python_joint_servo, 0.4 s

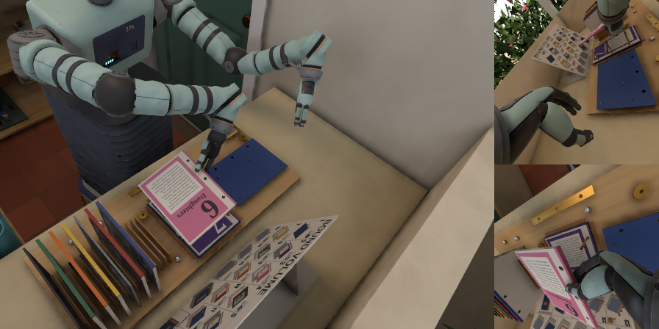R joints 111 28 -100 78 131 -139 18, 557 -152 147, 26 -96 -7, 0 7 -100, 1, tips 14 32 104, 17 46 105, 4 46 105. L joints 75 13 21 66 81 -137 4, 659 177 167, 0 0 -100, -53 85 0, 39, tips 12 -14 104, 18 -65 105, 4 -65 106. Torso joints 181. Base. Camera 910 -555 858, -29 55 -78, 81 58 10
right.servo_j([1.937, 0.481, -1.744, 1.362, 2.288, -2.420, 0.311])
right.gripper.move(0.001)
right.move_thumb(0.014, 0.032, 0.104)
right.move_index(0.017, 0.046, 0.105)
right.move_middle(0.004, 0.046, 0.105)
left.servo_j([1.317, 0.235, 0.375, 1.152, 1.412, -2.386, 0.073])
left.gripper.move(0.039)
left.move_thumb(0.012, -0.014, 0.104)
left.move_index(0.018, -0.065, 0.105)
left.move_middle(0.004, -0.065, 0.106)
torso.move(0.181)
base.move(0.000, 0.000, 0.000)

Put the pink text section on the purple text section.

right.servo_j([1.890, 0.306, -1.836, 1.180, 2.296, -2.466, 0.305])
right.gripper.move(0.000)
right.move_thumb(0.016, 0.059, 0.090)
right.move_index(0.016, 0.029, 0.096)
right.move_middle(0.004, 0.037, 0.100)
left.servo_j([1.316, 0.235, 0.375, 1.153, 1.414, -2.388, 0.075])
left.move_thumb(0.012, -0.013, 0.104)
left.move_index(0.018, -0.066, 0.105)
left.move_middle(0.004, -0.066, 0.106)
